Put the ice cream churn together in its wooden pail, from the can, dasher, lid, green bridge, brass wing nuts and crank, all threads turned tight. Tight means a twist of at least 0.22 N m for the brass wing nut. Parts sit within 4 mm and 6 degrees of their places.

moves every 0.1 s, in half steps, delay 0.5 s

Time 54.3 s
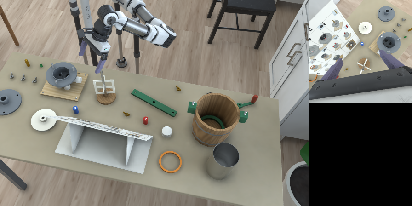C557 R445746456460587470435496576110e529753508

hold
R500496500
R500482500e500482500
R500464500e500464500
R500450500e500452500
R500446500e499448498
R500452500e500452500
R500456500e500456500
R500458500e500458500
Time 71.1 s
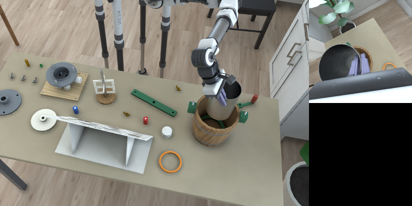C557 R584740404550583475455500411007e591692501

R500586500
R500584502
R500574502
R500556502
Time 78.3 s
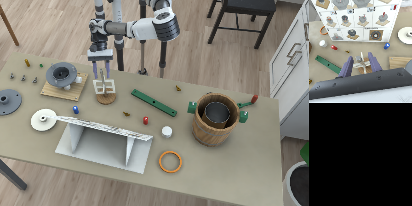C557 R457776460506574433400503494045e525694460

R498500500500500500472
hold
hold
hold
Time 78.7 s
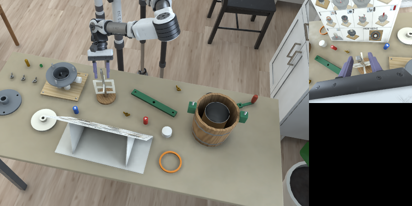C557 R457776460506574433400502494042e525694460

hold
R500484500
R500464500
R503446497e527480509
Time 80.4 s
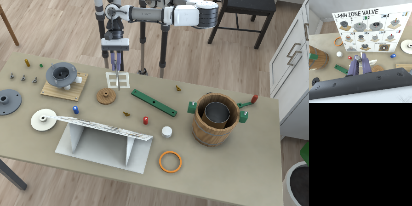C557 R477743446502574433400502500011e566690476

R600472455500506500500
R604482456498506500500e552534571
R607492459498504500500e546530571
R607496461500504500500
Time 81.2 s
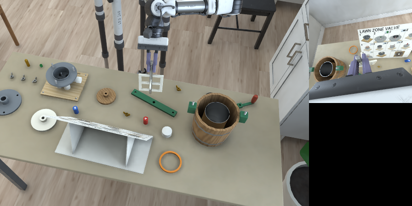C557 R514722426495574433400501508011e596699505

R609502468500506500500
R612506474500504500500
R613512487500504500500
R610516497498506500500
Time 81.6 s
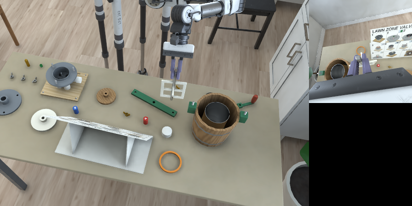C557 R537722418492574433401501512011e603708517

R603522509
R589530516500504500500
R562540516
R537548509500502500500
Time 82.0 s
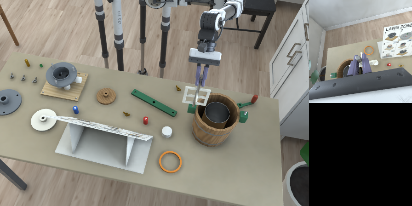C557 R560723411489574433401500516011e606715524

R516550504
R506542501
R500524502
hold
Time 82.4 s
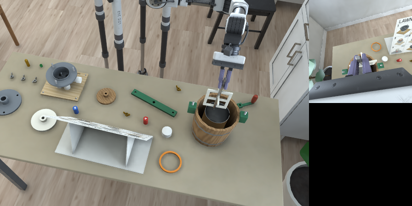C557 R581727412487573433402500520011e607722532

hold
hold
hold
R500510498
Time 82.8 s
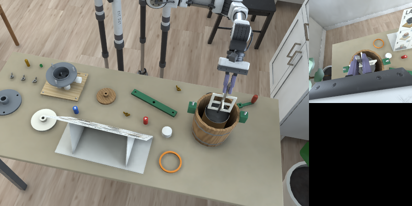C557 R586737413486573433402500521011e608729535

R499522498500498502500
R498530500
R500534500e497528503
R500544500
R500556500
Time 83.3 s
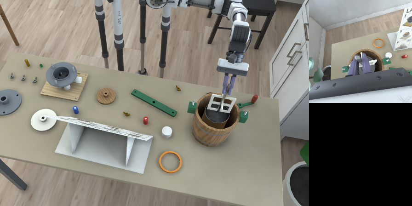C557 R586738414486573433402500521011e608729536

R500564502
R500568502
R500570500
R500568500
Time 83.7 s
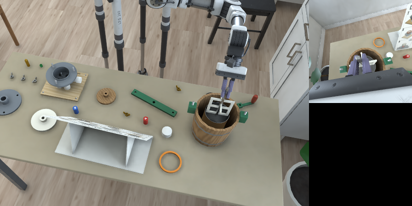C557 R586745413486573433402500520011e607733536

R500560500
R500548500
R500534500
R500526500
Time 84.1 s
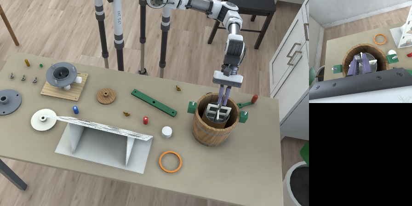C557 R586758414486573433402499520011e606741538

R500522502
R500518502
R502510500
hold
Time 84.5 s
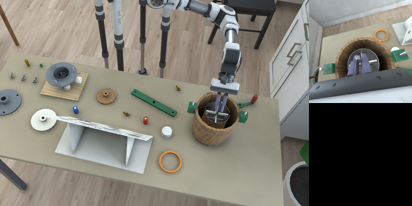C557 R586770413486573433402499520011e605748540

hold
R500500500
R500500500500500500519
hold
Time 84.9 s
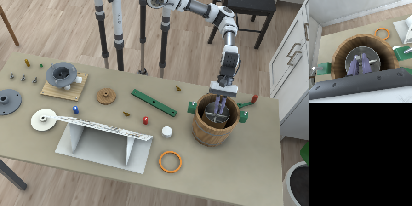C557 R586774414486573433402499520011e604751541

hold
hold
hold
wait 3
R502486509
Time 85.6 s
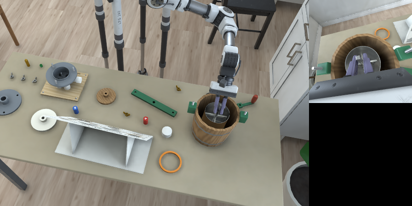C557 R586775413486573433402499520024e604751541

R503468519500500500532
R506444533
R503428538500502500500
R481420528500504500500
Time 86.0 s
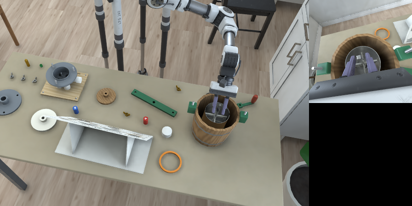C557 R586775413486573433402499520030e604751541

R450420512498508500500
R415442503498510500500
R394468504500508500500
R385488506500508500500
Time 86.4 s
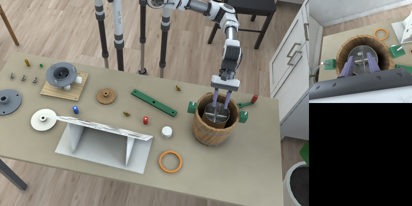C557 R587766418486573433402499520046e605748544

R381496505500508502500
R381498505498510501500
R383500506498510500500e494500449
R383500508500508500500
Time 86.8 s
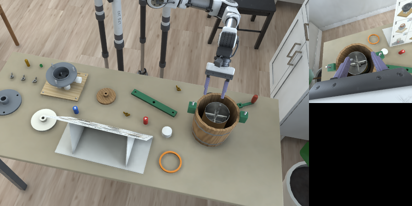C557 R574752421482572433403500525062e607740544

R381500507500508502500
R381500505498510501500
R383500506498510501500
R383498506500508500500
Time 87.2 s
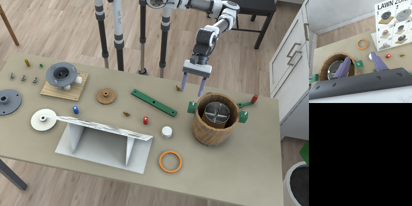C557 R550751423478572434405500531062e607738537

R383498508500508500500
R383500508500508502500
R383500506498510501500
R383500506498510501500
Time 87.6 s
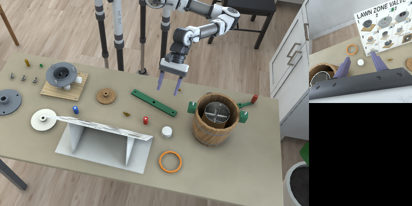C557 R525751424474571434407500537062e604737523

R383500506500508500500
R383500508500508500500
R383498508498508501500
R383500508498508501500
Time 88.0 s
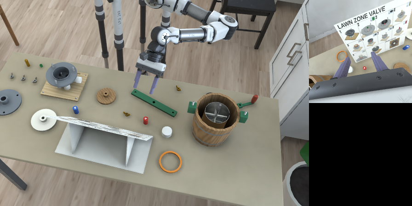C557 R501751426470571436409500542062e598734504

R383500506500508502500
R383500508500510500500
R383498508498510501500
R383498508498508501500
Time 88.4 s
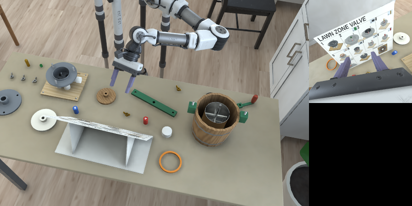C557 R476751427466570437412500548062e584731484

R383500506500508502500
R385506506500510500500
R387514507498510501500
R391530508498508501500
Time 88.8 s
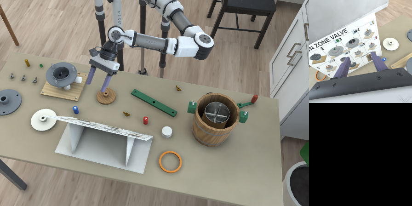C557 R451751428462570439415500553062e565728468

R397550507500508502500
R412572507500508502500
R427586504498508501500
R443600504498510501500
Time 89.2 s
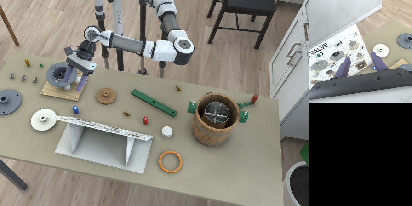C557 R427752430458569441419500558062e543727459

R454606503500510502500
R460610502500508502500e475552510
R462608503500508502500
R464604503500508500500
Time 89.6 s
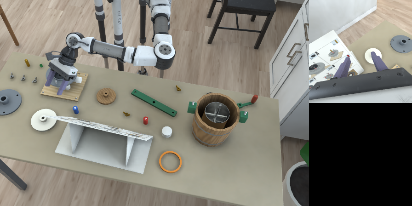C557 R407763431454568443422500562062e525731456

R467596502500508500500
R475572502500506502500
R483550502500504502500
R492524500
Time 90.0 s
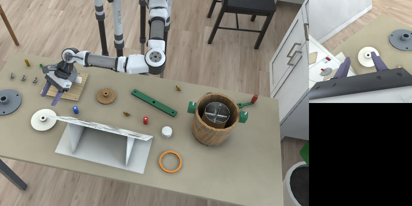C557 R396785432451568445426500567062e517742457

hold
hold
hold
hold
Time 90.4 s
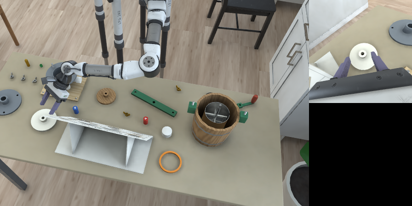C557 R390803432448567448429500571062e511752460

R493512494
R484524488e483500502
R478538482e472506505
R475542477
R478540480
R484530483
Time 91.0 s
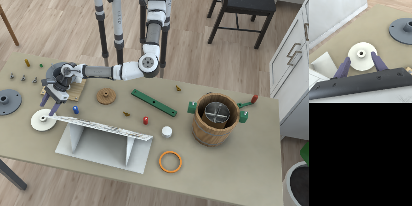C557 R390805432447567448430500571062e510754461

R490516489
hold
hold
R501500502498500500460
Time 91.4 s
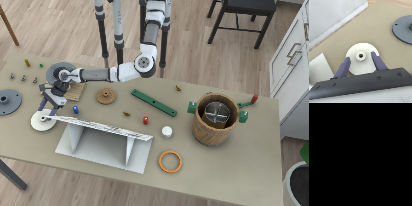C557 R385812429447567448430500571062e505755462

R500500500498500500460
R500500500500500500460
hold
R500500500500500500463
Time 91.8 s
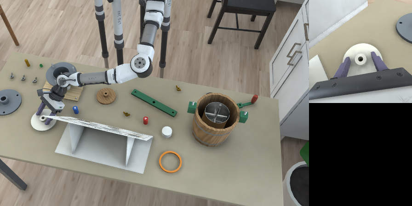C557 R383816426447567448430500571062e502757463

hold
R500500500
hold
hold
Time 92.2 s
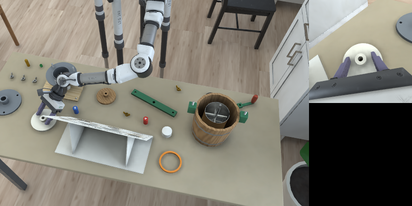C557 R383816427447567447430500571058e502757464

hold
R500484500
R500464500
R500436500500498500500
R500414500500494500500e502456484
R500396498500488500500e496446483
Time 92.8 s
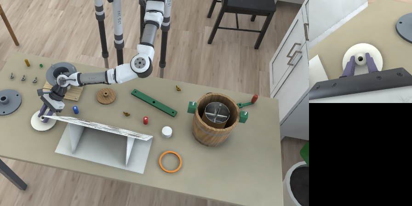C557 R383816427447567448430500571031e502757464

R502390499500484500500e489446485
R502388499500482500500e484444488
R503388497500482500500
R511390497500480500500
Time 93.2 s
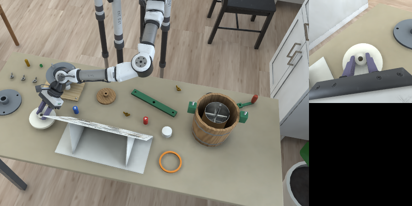C557 R383807427448567447429500570031e503754462

R525394498500480500500
R549404496500482500500
R572420493500482500500
R593446492500480500500
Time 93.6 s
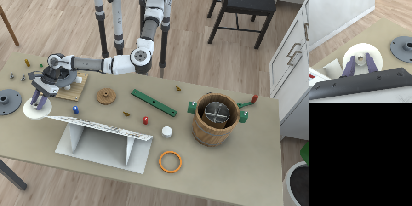C557 R384784426454567441421500562031e502743459

R607468492500480500500
R614486491500482500500
R615494492500482498500
R615498492500480498500
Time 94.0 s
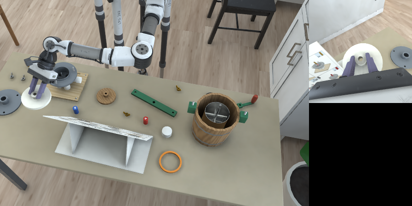C557 R391763425462567436414500551031e502732457

R615498492500480500500
R617498492500480500500
R617498492500480500500
R617498492500480500500
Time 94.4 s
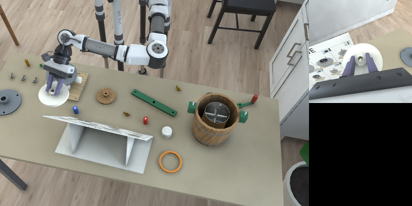C557 R413756424471567431408500539031e517729455

R615500492500480500500
R615498492502482500500
R617498494502482499500
R617496494500480498500e584496542
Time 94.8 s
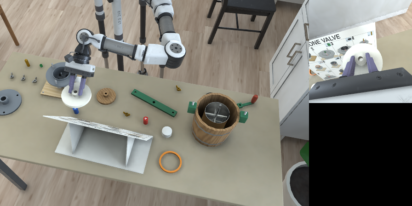C557 R437755422481567428403500525031e535730457

R615498494500480500500
R615496494500480500500
R615496494500482500500
R615496494500482498500
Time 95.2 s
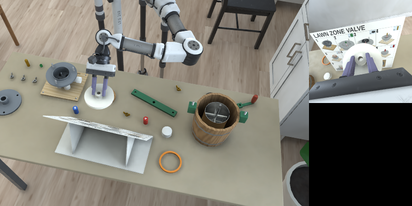C557 R461754421491567426401500512031e553731463

R615496494500480500500
R614496496500480500500
R614496496500480500500
R615496494500482500500
